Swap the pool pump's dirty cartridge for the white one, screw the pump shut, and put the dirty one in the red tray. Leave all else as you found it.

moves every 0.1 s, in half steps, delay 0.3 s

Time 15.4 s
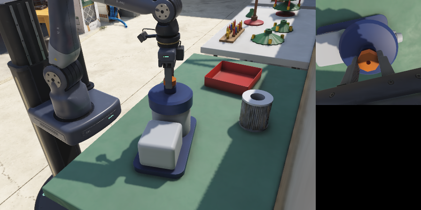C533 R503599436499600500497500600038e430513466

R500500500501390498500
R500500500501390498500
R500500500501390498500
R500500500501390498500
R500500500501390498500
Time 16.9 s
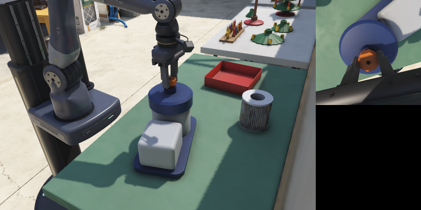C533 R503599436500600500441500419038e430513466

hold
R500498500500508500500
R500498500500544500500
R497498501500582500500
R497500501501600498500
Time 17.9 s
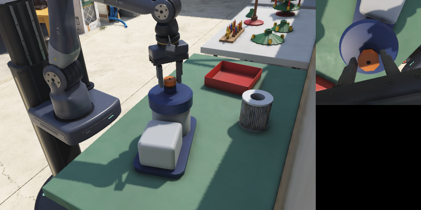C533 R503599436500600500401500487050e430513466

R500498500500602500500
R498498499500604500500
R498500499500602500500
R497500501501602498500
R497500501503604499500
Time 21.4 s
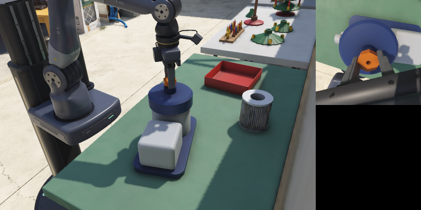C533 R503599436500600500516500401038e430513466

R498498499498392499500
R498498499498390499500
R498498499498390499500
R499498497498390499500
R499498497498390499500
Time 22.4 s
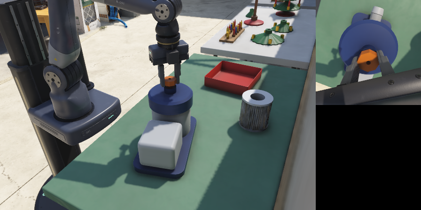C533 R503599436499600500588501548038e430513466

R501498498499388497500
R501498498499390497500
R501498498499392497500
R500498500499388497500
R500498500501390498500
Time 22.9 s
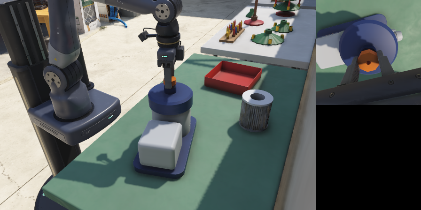C533 R503599436499600500503500600038e430513466

R500498500501388498500
R500498500501388498500
R500498500501390498500
R500498500501390498500
R500498500501390498500
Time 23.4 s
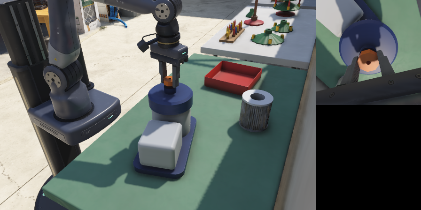C533 R503599436499600499415499552038e430513466

R500498500501390498500
R500498500501388498500
R500498500500398500500
R498498499500438500500
R498498499501478498500
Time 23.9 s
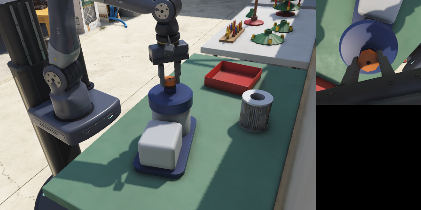C533 R503599436500600499407499462038e430513466

hold
hold
R498498499500500500512
hold
hold
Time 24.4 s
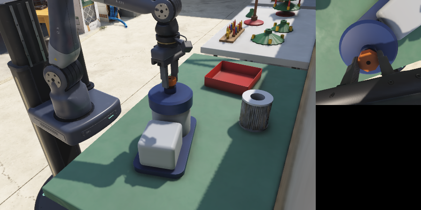C533 R503599436500600500437500423038e430513466

hold
R499500502500508500500
R499500502501544498500
R498498499501582498500
R496498498502600501500
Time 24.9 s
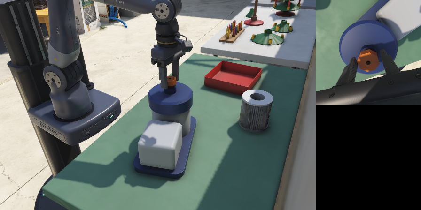C533 R503598436500600500436499423050e430513466

R498500499502604501500
R500500500500604500500
R498498499500602500500
R498498499500604500500
R498498499502604501500
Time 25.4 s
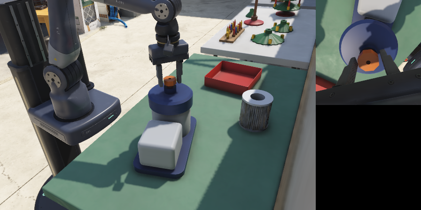C533 R503598436500600500401500483050e430513466

R499500502503602499500
R498500499500602500500
R498498499500604500500
R498500499500604500500
R498500499500604500500
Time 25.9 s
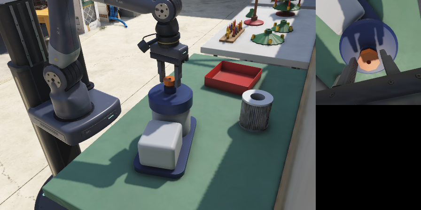C533 R503598436500600500438500579050e430513466

R498498499500602500500
R497498501503604499500
R499500502503604499500
R498500499500604500500
R498498499500602500500
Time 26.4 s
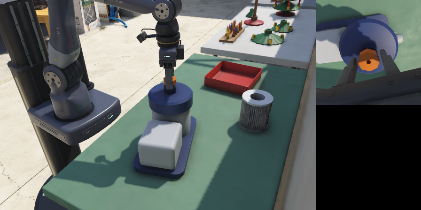C533 R503598436500600499531501595050e430513466

R498498499500604500500
R498500499500604500500
R500500500501602498500
R498498499501602498500
R498498499502604501500
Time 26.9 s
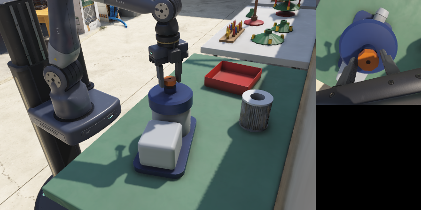C533 R503598436500600500597501526050e430513466

R498500499502604501500
R498500499500604500500
R497498501500604500500
R499498502501602498500
R500500500501594498500
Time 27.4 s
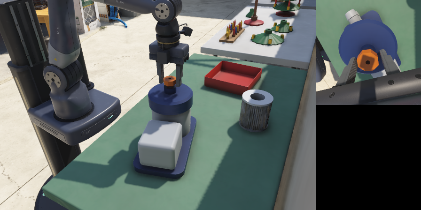C533 R503599436499600500575500434050e430513466

R498500499500558500500
R498500499500520500500
R498498499500504500500
R498498499500500500460
R498498499500500500460
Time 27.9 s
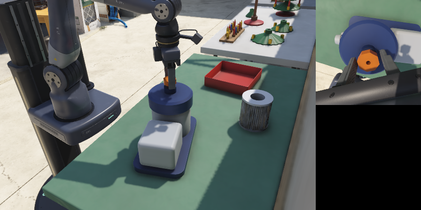C533 R503598436500600500510500401050e430513466

R498500499500500500460
R498500499500500500460
R498500499
hold
R498500499500492500500
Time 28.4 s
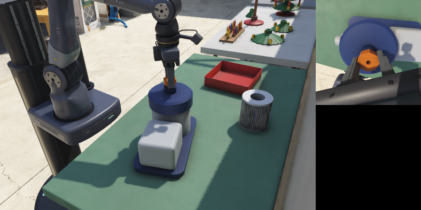C533 R503598436500600500510500400038e430513466

R498500499500452500500
R498500499500412500500
R498500499498394499500
R498500499498390499500
R498500499498390499500
R498500499498390499500
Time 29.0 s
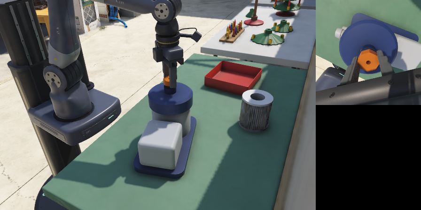C533 R503598436500600500543500410038e430513466

R499500497498388499500
R499500497498388499500
R499500497498390499500
R499500497499390497500
R501500498499390497500
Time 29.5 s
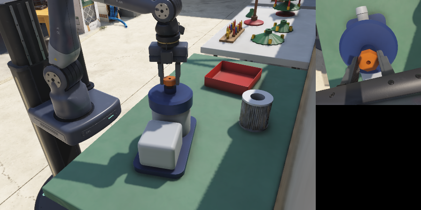C533 R503598436499600501600501503038e430513466

R501500498499390497500
R501500498499390497500
R501500498499388497500
R501500498499390497500
R501500498499390497500
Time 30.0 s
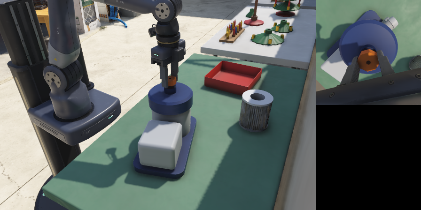C533 R503598436499600500557501582038e430513466

R500500500499390497500
R500500500501390498500
R500500500501388498500
R500498500501390498500
R500498500501390498500
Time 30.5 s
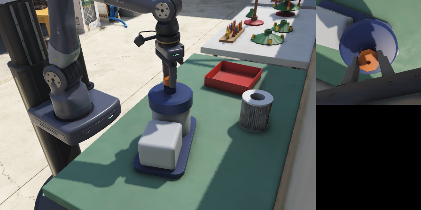C533 R503598436499600499449500586038e430513466

R500498500501390498500
R500498500501388498500
R500498500501390498500
R500498500500390500500
R500498500500396500500
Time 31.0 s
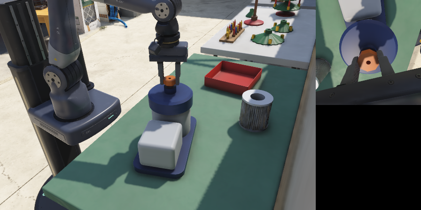C533 R503598436499600499400499498038e430513466

R498498499500434500500
R498500499500478500500
hold
hold
R498500499500500500512
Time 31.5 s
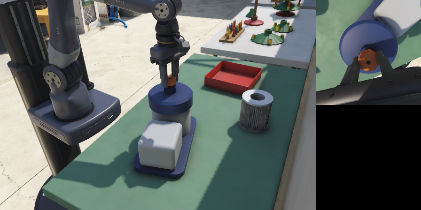C533 R503598436500600500432500426038e430513466

hold
hold
hold
R499498502500524500500
R499498502500564500500
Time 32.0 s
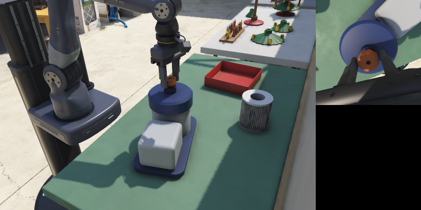C533 R503598436500600500433500426050e430513466

R498498499501592498500
R498500499501602498500
R498500499502604501500
R498498499502604501500
R498498499500604500500
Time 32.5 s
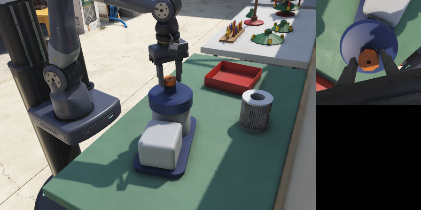C533 R503598436500600500402500478050e429513466

R498500499500604500500
R498500499500602500500
R498498499502602501500
R499498502503602499500
R498500499501604498500
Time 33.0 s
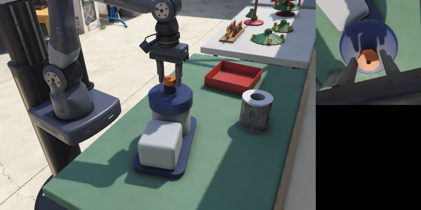C533 R503598436500600499428500569050e430513466

R498500499500604500500
R498498499500604500500
R500498500502604501500
R497500501502602501500
R498500499500602500500
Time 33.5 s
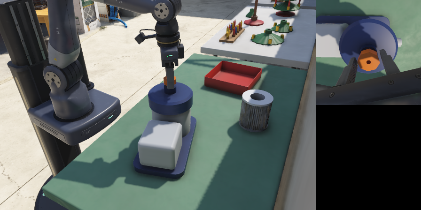C533 R503598436500600500518500598050e429513466

R498498499500604500500
R498498499501604498500
R498500499501602498500
R497500501500604500500
R499500502502604501500
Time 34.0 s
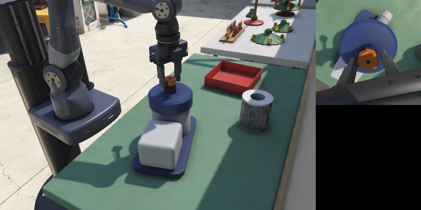C533 R503598436500600500587500549050e430513466

R500498500502602501500
R498498499500604500500
R498500499500604500500
R498500499501604498500
R498498499501604498500
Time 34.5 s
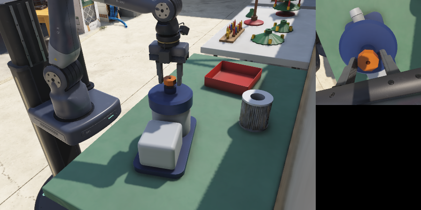C533 R503598436499600500584500446050e430513466

R498498499500602500500
R498500499500578500500
R498500499500540500500
hold
hold
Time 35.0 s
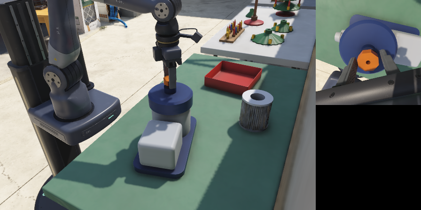C533 R503598436500600500509500400050e430513466

R497498501500498500460
R497498501500498500460
R500500500500500500460
R500500500500500500460
hold
hold
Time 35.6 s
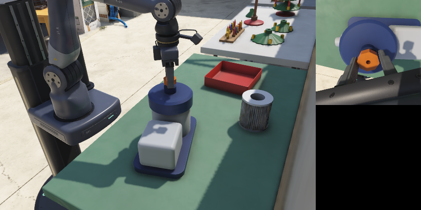C533 R503598436500600500505500400039e430513466

R500500500500476500500
R500500500500430500500
R500498500500398500500
R500498500500388500500
R500498500500390500500
R500498500498388499500
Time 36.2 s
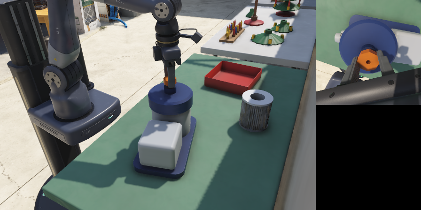C533 R503598436500600500538500407038e430513466

R500498500498388499500
R500498500498390499500
R500496500498388499500
R500496500498390499500
R500496500498388499500
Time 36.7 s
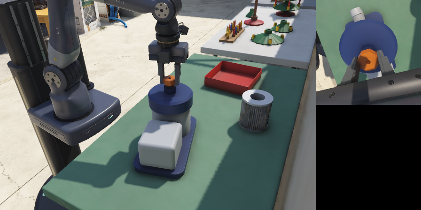C533 R503598436500600500599501486038e430513466

R500496500499390497500
R500496500499390497500
R500496500499390497500
R500494500499388497500
R500494500499390497500
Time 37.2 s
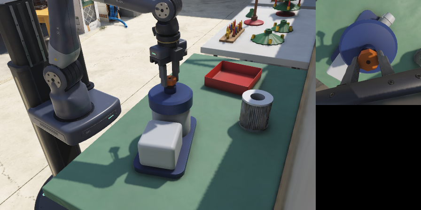C533 R503598436499600500561500579038e430513466

R500494500499390497500
R500494500499390497500
R500494500499390497500
R500494500501390498500
R500494500501390498500
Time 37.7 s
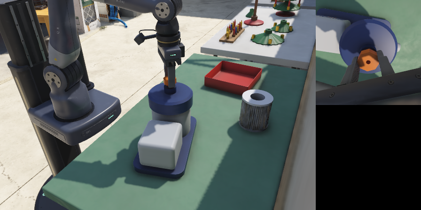C533 R503598436499600500462500593038e430513466

R498492499499390497500
R498492499501390498500
R500492500501388498500
R500492500501388498500
R498494499500390500500
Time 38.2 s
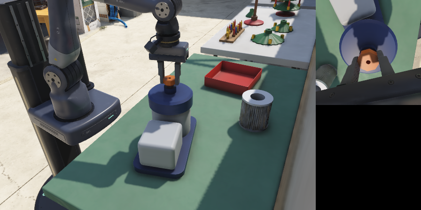C533 R503598436499600500401499514038e430513466

R498498499498416499500
R498500499500460500500
R498500499500490500500
hold
hold
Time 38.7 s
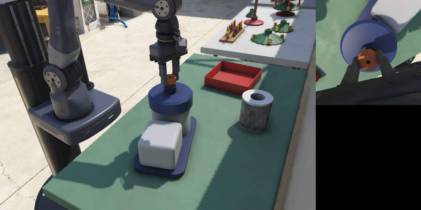C533 R503597436500600500428500431038e429513466

R497476505500498500500
R497456519500494500500
R494470553501488498500
R492500583500482500500
R492528597500480500500
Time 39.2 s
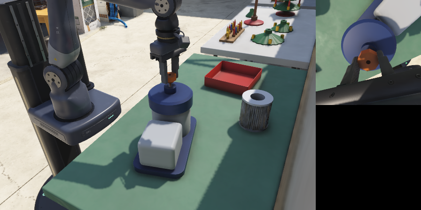C533 R503592438500600500430499428038e428512467

R492548597502478501500
R490560591502478501500
R493568586503480499500
R495574578501480498500
R493582572500478500500
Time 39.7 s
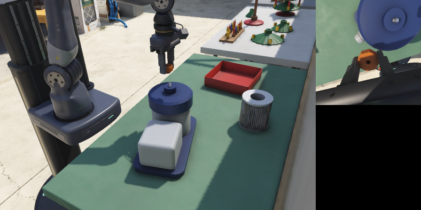C533 R501601462499600499445499416038e424511473

R494588566502478501500
R495592555503480499500
R496598543501480498500
R496598534501480498500
R496584521500484500500
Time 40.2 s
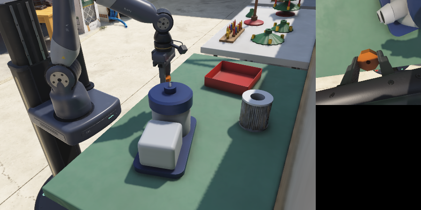C533 R500624481499600500463500407038e434514477

R497566510500486500500
R497546501
R498526499501498498500
R499512497
hold
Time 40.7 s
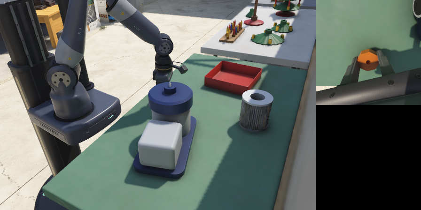C533 R500645487499600500477500403038e449520481

hold
R498502499500500500514
hold
hold
hold
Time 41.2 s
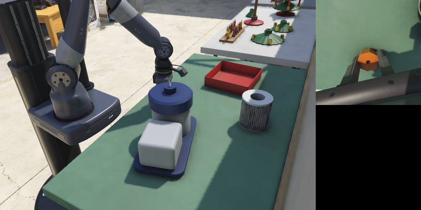C533 R500646487500600500477500403043e450520481

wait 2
R499476497499500497500
R499450497498504495510
R501424494496508489500
R504408488492512485500
R504402479491516482500
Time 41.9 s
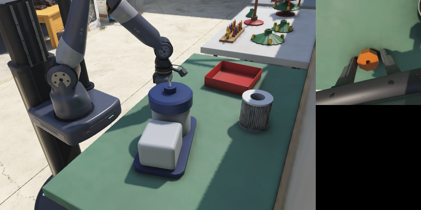C533 R500645486501600499477500403052e448520481

R504402470490516479500
R503406459489514481500
R503410450491516482500
R505420437492516480500
R504426426490516479500
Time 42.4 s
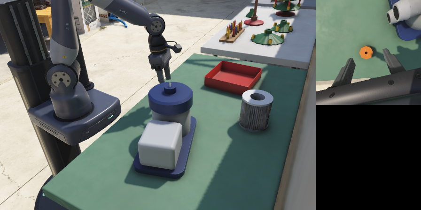C533 R501618481517598491464497407062e422511477

R504434417489516481500
R504446412489516481500
R504458403490514479500
R503468401490514479500
R503480410491514482500
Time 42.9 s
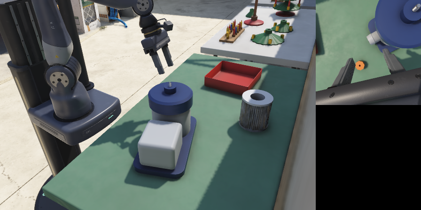C533 R502598462532592479450497414062e406510475

R503492423491512487500
R501502445494508490500
R501508467496506494500
R499506484
hold
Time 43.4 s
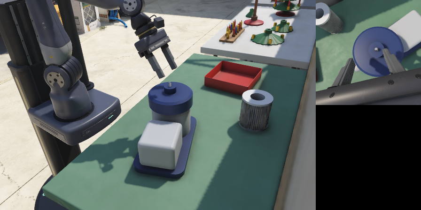C533 R503592439542584467439500420062e403510476

R498500499498500499500
R500500500
hold
hold
hold
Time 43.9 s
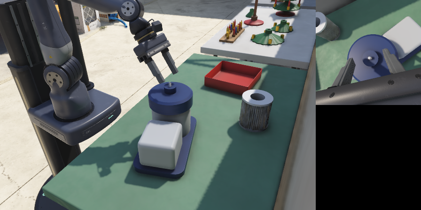C533 R503593436544583465438500422062e404510476

R500500500
hold
R501500498
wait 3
R503514495
R507530490500500500490
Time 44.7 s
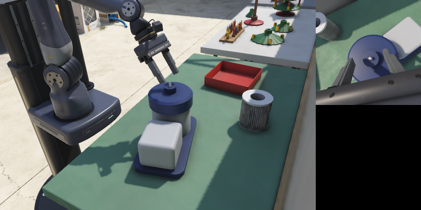C533 R503593436544583465438500422062e404510476

R506538492
R502536496
R498528499
R498520499
hold
hold
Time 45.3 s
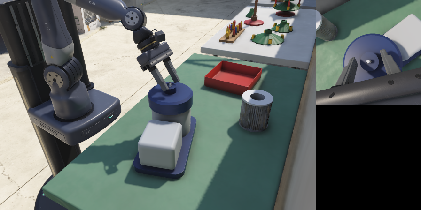C533 R505602434544583465438500422052e410510474

hold
R500500500501500498460
R500500500500500500460
R498500499500500500460
R498500499500500500460
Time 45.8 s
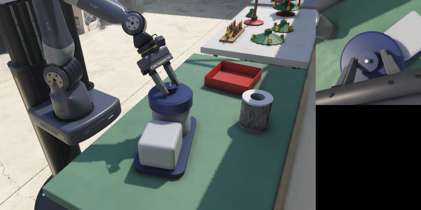C533 R505604434544583465438500422050e411510474

hold
hold
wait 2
R498474499
R498448499
R498426499
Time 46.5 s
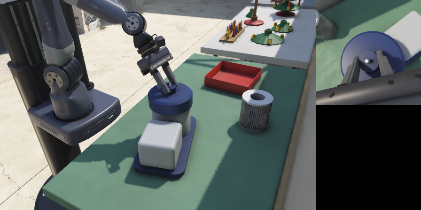C533 R505604434544583465438500422037e411510474

R500418500
R504418506
R513430515500498500500
R536458540500496500500
R557486564501494498500
